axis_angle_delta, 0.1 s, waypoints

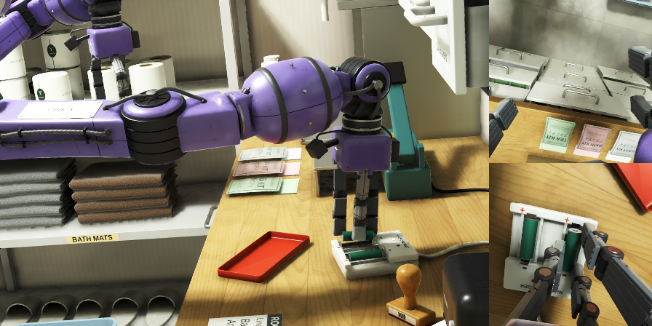R 723 -402 59, -10 3 -99, 24 97 0, 15. L 453 161 223, 0 0 -100, 0 100 0, 128. Camera 170 -1532 554, 30 91 -28, 94 -34 -10

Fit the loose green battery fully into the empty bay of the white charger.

right position: 0.2 -0.1 -0.4; rotation: -0.22 -0.98 0.00 2.2; gripper: 1.0
left position: 0.0 0.0 0.0
